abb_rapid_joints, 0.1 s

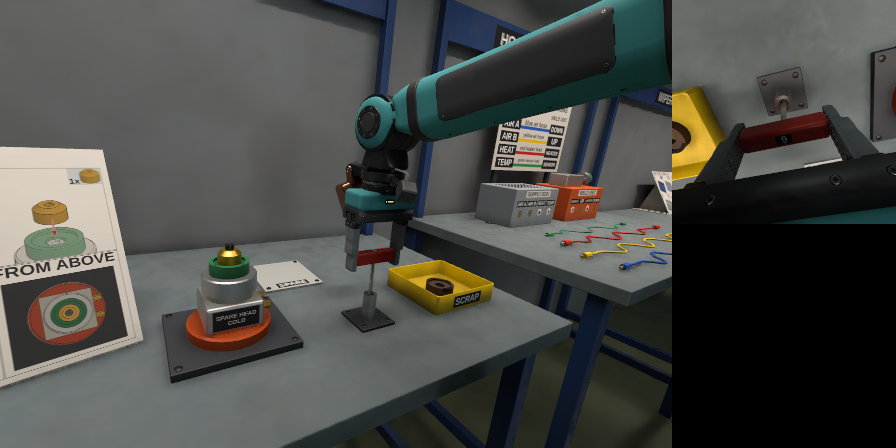R joints -25 -11 116 0 75 8, 490 198 113, 0 0 -100, -28 96 0, 79. Camera -12 402 306, 94 -25 -24, -24 -97 7
MoveAbsJ [-24.6,-11.3,115.9,0.3,75.2,8.4], vmax, fine, tool0;
g_MoveTo 79.5;

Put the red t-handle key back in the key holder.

MoveAbsJ [-24.7,-11.2,116.6,0.2,74.2,8.7], vmax, fine, tool0;
g_MoveTo 68.3;
